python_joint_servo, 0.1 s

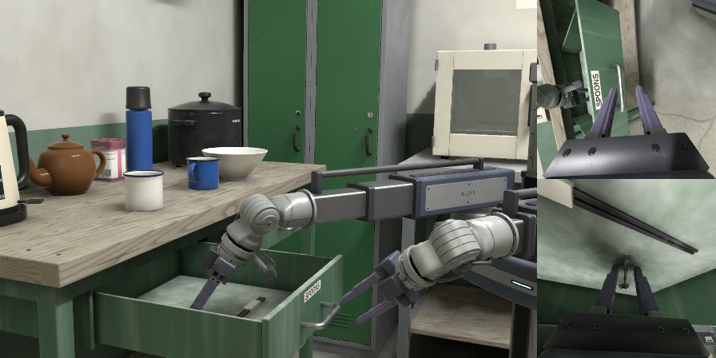R joints -10 105 115 -21 -63 41, 779 -113 684, 50 -24 -83, 43 90 0, 28. L joints 11 2 10 49 -81 23, 527 79 730, 30 -71 -64, -48 47 -74, 34. Torso joints 393. Camera 1054 988 1122, -36 -92 -15, -93 36 1
right.servo_j([-0.182, 0.105, 0.115, -0.368, -1.107, 0.712])
right.gripper.move(0.028)
left.servo_j([0.187, 0.002, 0.010, 0.864, -1.405, 0.396])
left.gripper.move(0.034)
torso.move(0.393)

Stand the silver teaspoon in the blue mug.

right.gripper.move(0.000)
